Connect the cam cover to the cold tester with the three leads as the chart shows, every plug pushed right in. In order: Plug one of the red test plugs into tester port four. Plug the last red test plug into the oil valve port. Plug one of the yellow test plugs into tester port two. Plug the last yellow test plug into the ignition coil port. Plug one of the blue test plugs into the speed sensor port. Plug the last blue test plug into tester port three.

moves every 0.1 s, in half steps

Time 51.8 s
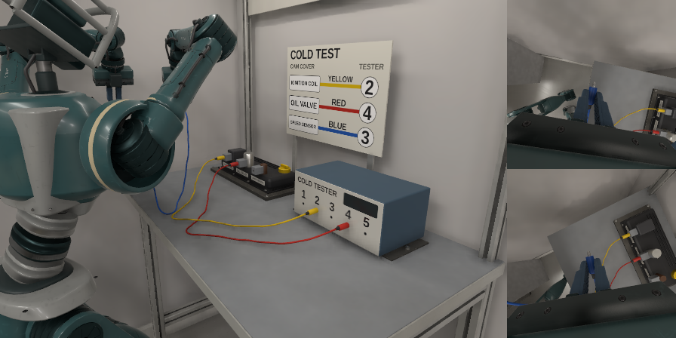C518 R436536541489594533595500532012e474488455 L385534532484595528587500549012e320491525

R575482438498526500500 L573488510500532500500
R578496430498526500500 L584498508500530500500
R581504424500526500500 L590504506500530500500
R584506421500526500500e547492412 L592504507500532498500
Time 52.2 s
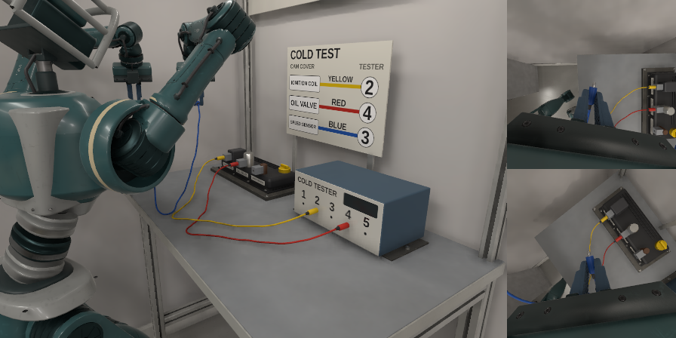C518 R453534526496594535599500512012e485484439 L402533534490595531596501528012e334489527

R584506421498526500500e541496411 L592504507500532498500
R581508422498526500500e540506415 L590504504500532498500
R582508420498526500500e549526420 L590504506500532498500
R582508420498528500500e557544423 L592504505500530500500
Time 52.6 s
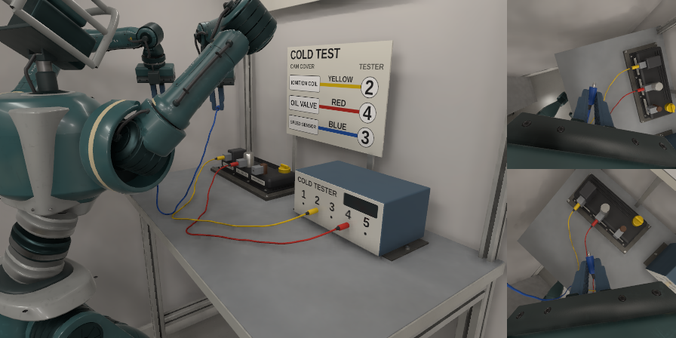C518 R470536509502594534600500493012e494486419 L422534535498595532600500504012e349490527

R584508421500528500500e553552423 L592506505500530500500
R584510421498526500500e547558426 L588508504500532498500
R582510420498526500500e540562427 L583516501500532498500
R577512422498526498500e534566430 L575524494500530498500
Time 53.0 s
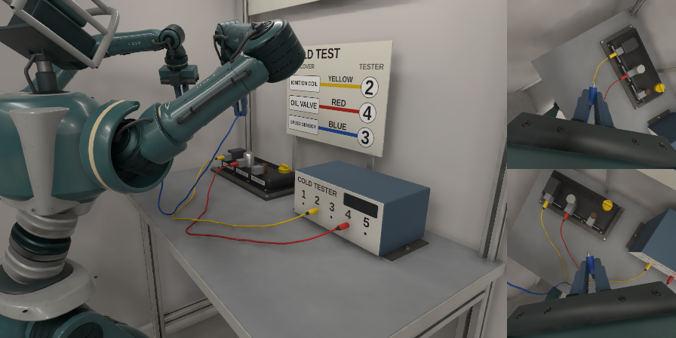C518 R485537493508594534597501475012e504499402 L439535536505595532599500484012e364493526

R573524421498528498500e529572433 L566538487500532498500
R565538424498528500500e521572434 L557550482500532498500
R552554428498528500500e517576438 L549562479500532500500
R544566429498526500500e514588443 L544570474500530500500
